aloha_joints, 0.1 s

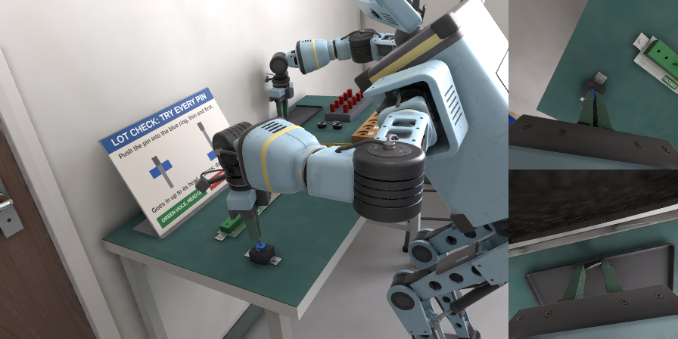R joints 128 23 -104 49 99 -80 25, 703 -250 17, 7 0 -100, 1 -100 0, 30. L joints 104 108 -68 122 97 -90 35, 315 524 66, -1 0 -100, 34 -94 0, 3. Torso joints 303. Base. Camera -161 1093 575, 56 -71 -44, -82 -55 -16
[1.820, 1.883, -1.189, 2.132, 1.694, -1.573, 0.615, 0.03, 2.233, 0.395, -1.810, 0.856, 1.727, -1.393, 0.437, 0.28, 0.303, 0.000, 0.000, 0.000]

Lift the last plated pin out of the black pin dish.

[1.812, 1.885, -1.206, 2.135, 1.684, -1.551, 0.615, 0.00, 2.259, 0.428, -1.847, 0.933, 1.747, -1.374, 0.475, 0.24, 0.303, 0.000, 0.000, 0.000]
